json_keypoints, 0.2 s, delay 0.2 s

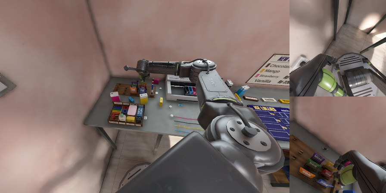R 600 -354 934, 4 -2 -100, 77 -64 4, 13, tips 15 33 124, 24 61 125, 6 61 126, -10 40 66, -22 39 59. L 110 187 631, -40 -54 -74, -85 -8 52, 96, tips 15 12 123, 21 -106 124, 4 -106 125, -13 -107 122, -28 -104 102. Base. Head -33 48. Camera 87 -44 1416, 56 -36 -74, -54 -84 0
{"right": {"points": [596.1, -351.7, 1054.2, 587.6, -343.1, 933.7, 613.0, -364.1, 934.9], "thumb": [15.2, 32.9, 124.2], "index": [23.7, 60.7, 125.2], "middle": [6.2, 61.1, 125.5], "ring": [-9.7, 40.3, 66.0], "little": [-21.6, 39.4, 59.1]}, "left": {"points": [157.8, 251.5, 720.0, 60.3, 181.9, 661.6, 158.9, 191.1, 601.2], "thumb": [15.0, 12.0, 123.1], "index": [21.1, -105.7, 124.2], "middle": [4.0, -106.2, 125.3], "ring": [-12.6, -106.9, 121.5], "little": [-28.2, -104.4, 102.2]}, "base": [0.0, 0.0, 0.000], "head": [-0.572, 0.834]}

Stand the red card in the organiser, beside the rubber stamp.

{"right": {"points": [595.8, -353.9, 1028.5, 587.3, -345.3, 908.0, 612.6, -366.3, 909.2], "thumb": [15.1, 32.8, 124.3], "index": [23.7, 60.3, 125.3], "middle": [6.2, 61.2, 125.6], "ring": [-9.7, 40.2, 65.7], "little": [-21.4, 39.4, 59.1]}, "left": {"points": [157.8, 251.5, 719.9, 60.3, 181.7, 661.7, 158.9, 190.8, 601.3]}}
